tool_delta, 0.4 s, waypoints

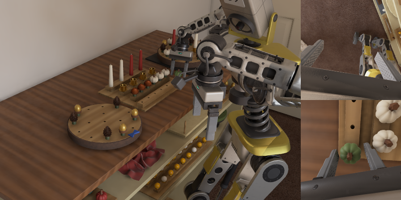R 170 860 1820, -10 95 -29, -94 0 34, 54. L 158 558 885, 0 100 0, -18 0 98, 110. Base. Camera 914, 2 49 87, 100 -3 0

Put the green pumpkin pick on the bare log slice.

R500500500500500500476 L500500500 B500500500
